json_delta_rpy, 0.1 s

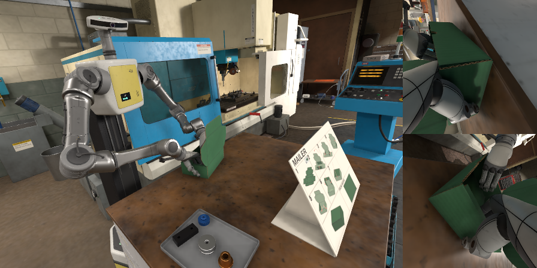R 547 -127 872, 46 -5 -89, 12 99 0, 4, tips 17 41 132, 25 61 134, 6 62 134, -11 63 130. L 573 95 871, 79 -1 -61, 10 99 11, 4, tips 17 -39 134, 24 -59 133, 6 -59 134, -11 -59 130. Base. Camera 867 -887 1404, -33 87 -36, 94 32 -9

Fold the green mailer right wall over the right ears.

{"right": {"position": {"x": -0.9, "y": 0.3, "z": -0.6}, "rotation": {"roll": -0.2, "pitch": -2.6, "yaw": 0.0}, "grip": 0.00, "index": {"index_x": 0.2, "index_y": 1.6, "index_z": 1.0}, "middle": {"middle_x": 0.0, "middle_y": -0.2, "middle_z": 1.0}}, "left": {"position": {"x": -0.4, "y": 0.4, "z": -0.1}, "rotation": {"roll": -1.5, "pitch": 0.3, "yaw": 0.1}, "grip": 0.00, "thumb": {"thumb_x": -0.1, "thumb_y": 0.6, "thumb_z": 1.2}}}
